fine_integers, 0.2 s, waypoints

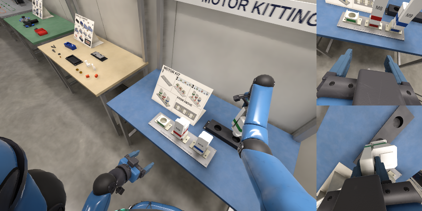R 672 -382 266, 5 -14 -99, -94 -35 0, 30. L 322 125 224, 68 -38 -62, -48 -88 0, 82. Base. Camera 106 14 903, 63 12 -77, 19 -98 0
67182,-38238,26605,25076,-17435,1896,2988,32211,12505,22379,25662,-6544,12348,8194,0,0,0

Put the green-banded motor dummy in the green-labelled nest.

68484,-33277,27166,26979,-14543,1986,677,32208,12548,22370,25654,-6540,12348,8194,-2,9,4
